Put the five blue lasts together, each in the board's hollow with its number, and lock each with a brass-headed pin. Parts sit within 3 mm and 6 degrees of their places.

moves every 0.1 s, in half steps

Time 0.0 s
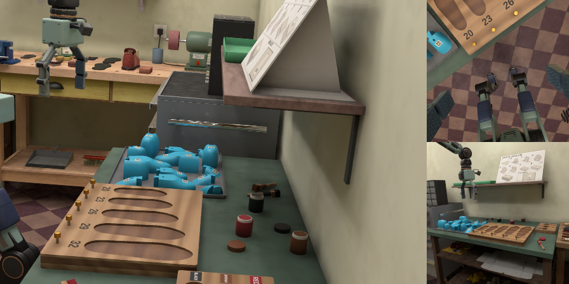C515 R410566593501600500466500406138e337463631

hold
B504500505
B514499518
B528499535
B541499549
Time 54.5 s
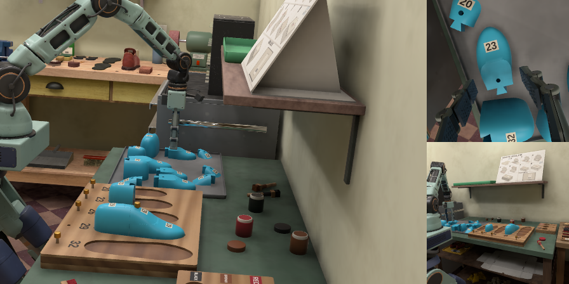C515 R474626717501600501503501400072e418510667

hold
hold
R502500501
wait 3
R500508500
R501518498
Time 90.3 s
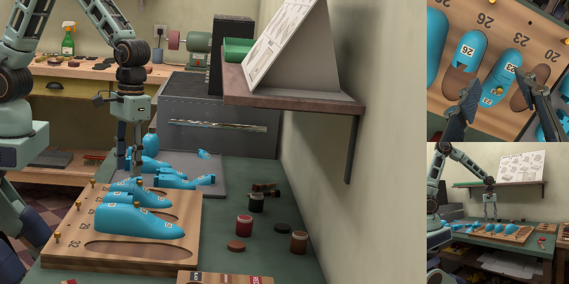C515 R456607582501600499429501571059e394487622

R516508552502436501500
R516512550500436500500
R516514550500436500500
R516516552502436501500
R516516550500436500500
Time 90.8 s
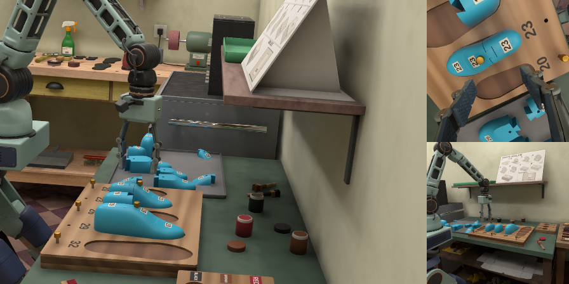C515 R460610596500600499401500517074e395487623

R517514548501436498500
R516514550503436499500
R515514549502438501500
R516516552500436500500
R517516552500436500500
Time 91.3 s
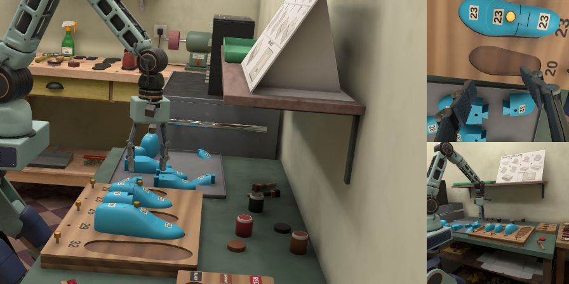C515 R465614610501600500410500457074e397488625

R516516552500434500500e513506495
R516516550500436500500
R517516548500438500500
R518516551503436499500
R516516550503436499500
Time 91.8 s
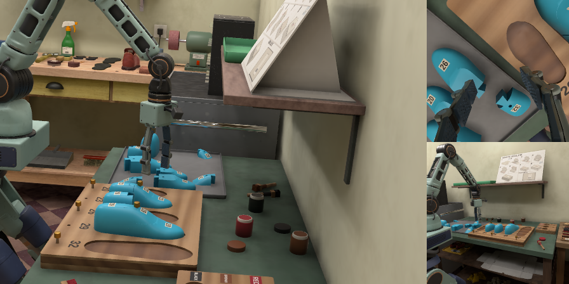C515 R469619624501600500452500412074e402491624

R516518550500436500500
R517518552500436500500
R515520544500444500500
R512518535501454498500
R508516526501468498500
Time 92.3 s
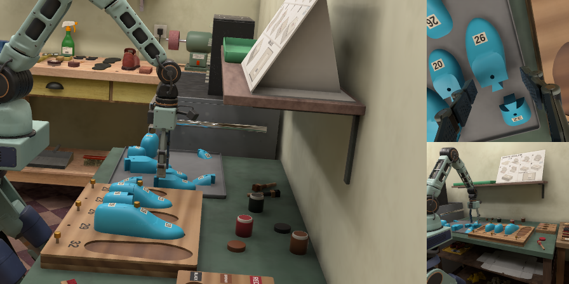C515 R473624636501600500502500400074e408494625

R504512515500480500500
R501508507
R501502503502498501500
hold
hold
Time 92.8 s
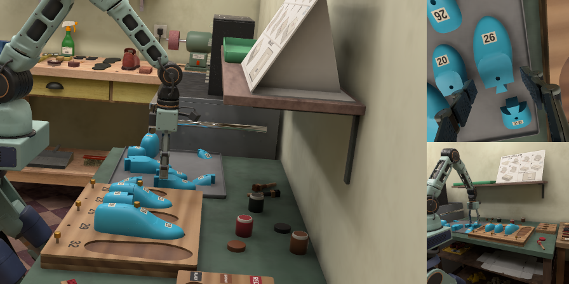C515 R473625637501600500508500400074e410495625

R500510500
R500520500
R500528500
R500530500
R500524500
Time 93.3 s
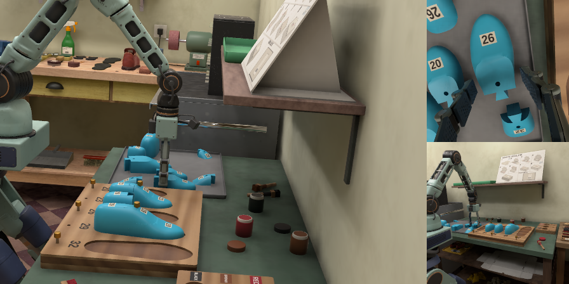C515 R473631637500600500508500400074e413497625

R500514500501500498460
R500506500500500500460
R500504500500500500460
R500502500500500500460
R500502500500500500490
